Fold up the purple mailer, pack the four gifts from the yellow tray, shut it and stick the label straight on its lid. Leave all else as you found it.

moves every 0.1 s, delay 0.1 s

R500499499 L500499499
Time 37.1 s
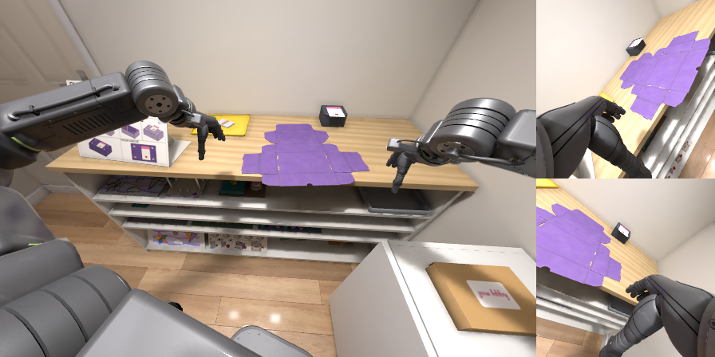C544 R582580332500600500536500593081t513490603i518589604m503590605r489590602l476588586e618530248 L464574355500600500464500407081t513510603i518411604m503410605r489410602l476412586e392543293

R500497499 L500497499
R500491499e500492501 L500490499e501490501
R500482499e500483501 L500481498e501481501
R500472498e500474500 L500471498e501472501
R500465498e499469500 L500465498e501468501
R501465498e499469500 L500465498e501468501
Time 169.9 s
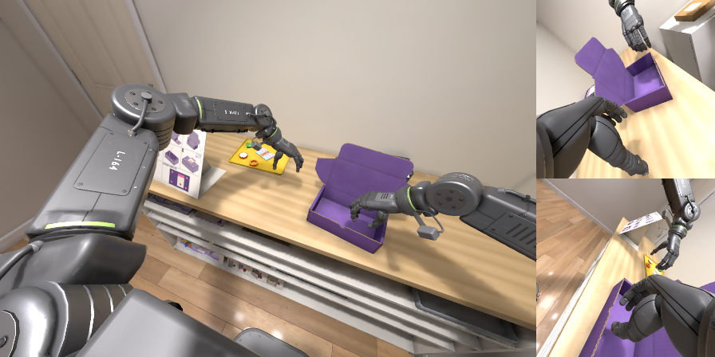C544 R567608315500600501421499562027t513520604i518559606m503559606r490559602l477561591e626561241 L517607373501600500400501508070t512502605i518420606m503420605r490420602l477421590e446541327

R485484466 L475495567500469500500
R492492483 L486498554500477500500
L493500536501485500500
hold
L499500506
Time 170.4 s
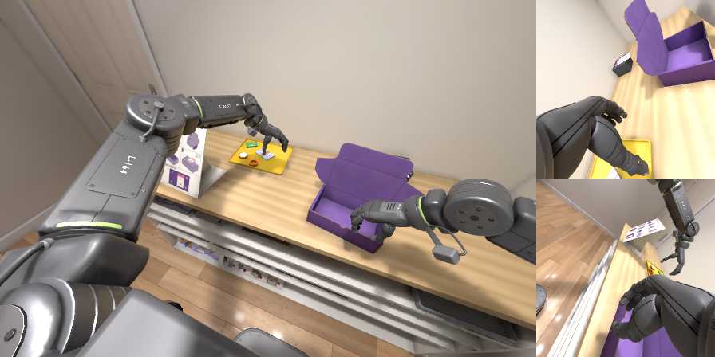C544 R562602305500600501421500562027t513520604i518559606m503559606r490559602l477561591e628558234 L509605394501600500403501475070t512502605i518420605m503420605r490420602l477421590e448545328

hold
R499500498
hold
hold
hold
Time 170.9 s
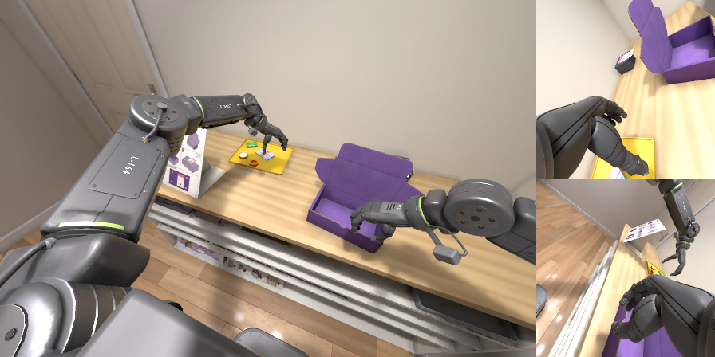C544 R562602304500600500421500561027t513520604i518559606m503559606r490559602l477561591e629558234 L509605396501600501404501473070t512502605i518420605m503420605r490420602l477421590e450546328

hold
L498499498
hold
hold
L499499498
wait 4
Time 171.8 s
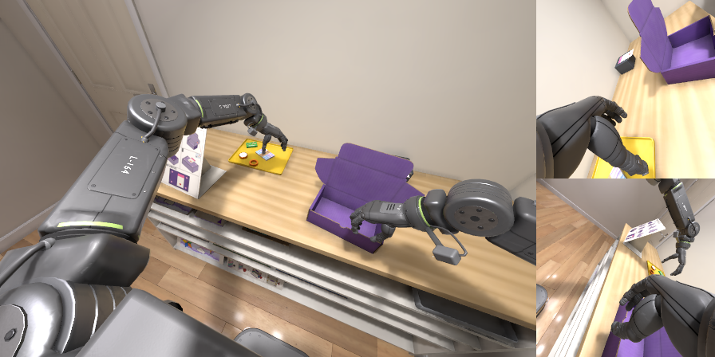C544 R562602304500600500421500561027t513520604i518559606m503559606r490559602l477561591e629558234 L509605395501600501404501473070t512502605i518420605m503420605r490420602l477421590e449545328

L499500498
L498500498 B500500498
L496500498500499500500 B500500497
L495499498 B500501496
L493499498 B500501496
L491499499500499500500 B501501494
L489499499500498500500 B501501493
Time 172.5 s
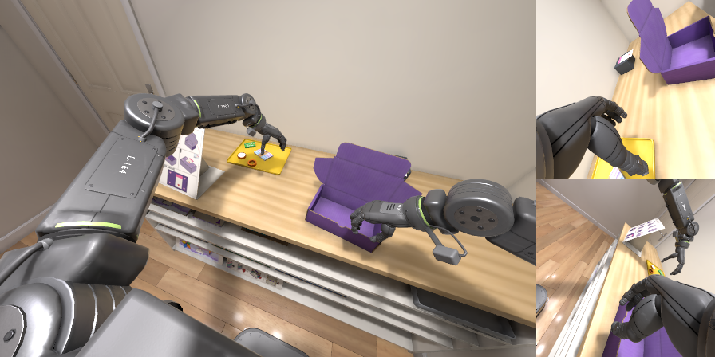C544 R562602304500600500421500561027t513520604i518559606m503559606r490559602l477561591e628558234 L507605395501600501404501472070t512502605i518420605m503420605r490420602l477421590e448545328

L489499498500498500500 B500501492
L488499498500498500500 B500501492
L486498497500498500500 B501501491
L484499497500497500500 B501502490
L483500498500497500500 B500502488
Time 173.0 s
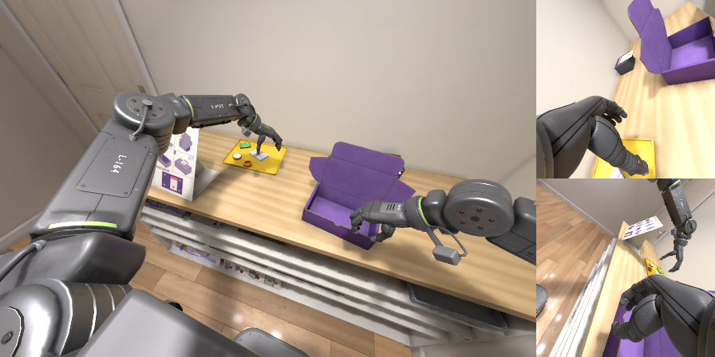C544 R562602304500600500421500561027t513520604i518559606m503559606r490559602l477561591e629558234 L503605395501600501405501470070t512502605i518420605m503420605r490420602l477421590e444544327

L481500497500497500500 B500502487
L480499496500497500500 B501502487
L479499496500496500500 B501502486
L478499497500496500500 B501502485
L477500496500496500500 B501502484
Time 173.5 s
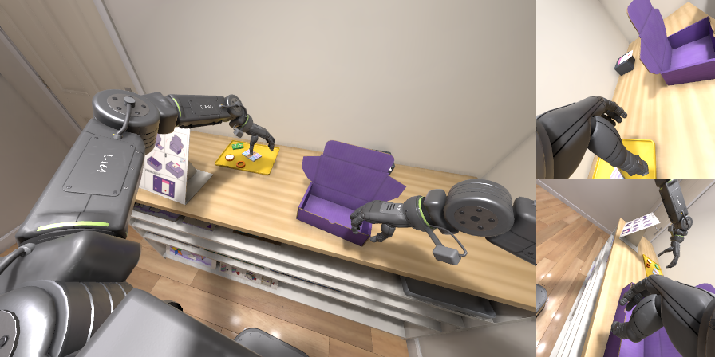C544 R562602304500600500421500561027t513520604i518559606m503559606r490559602l477561591e629558234 L496605394501600501406501466070t512502605i518420605m503420605r490420602l477421590e438543325

L476499496500496500500 B501502484
L474499495500495500500 B501502483
L473499494500495500500 B501503482
L472499494500495500500 B501503481
L471499494500495500500 B501503480
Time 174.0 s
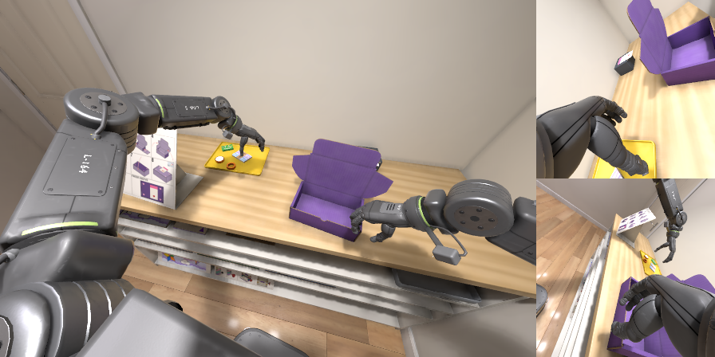C544 R562602304500600500421500561027t513520604i518559606m503559606r490559602l477561591e629558235 L486605393501600501408502460070t512502605i518420605m503420605r490420602l477421590e429541322

L470499493500495500500 B501503480
L470499492500495500500 B501503479
L469499491500494500500 B501503479
L468499490499494500500 B502503478
L468499490499494500500 B502503477
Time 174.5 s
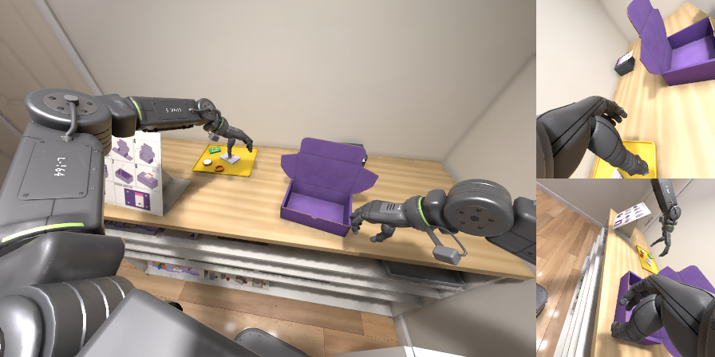C544 R562602304500600500421500561027t513520604i518559606m503559606r490559602l477561591e629558235 L475605391501600502412502453070t512502605i518420605m503420605r490420602l477421590e420540318

L467500490499494500500 B501503477
L467499489500494500500 B501503477
L465499487500494501500 B501503476
L465499487500494500500 B502504475
L465500486500494500500 B501504475
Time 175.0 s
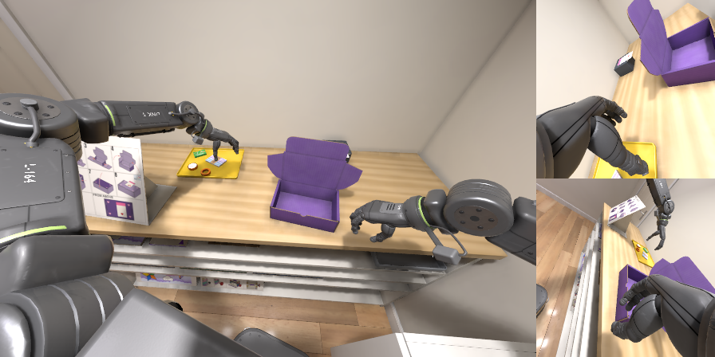C544 R562602304500600500421500561027t513520604i518559606m503559606r490559602l477561591e629558235 L462605387501600501416502446070t512502605i518420605m503420605r490420602l477421590e411539312

L465500486500493500500 B501504475
L465499485500493500500 B501503475
L465498483500493500500 B502503474
L465499483499493500500 B502504474
L466499482499493500500 B502504474
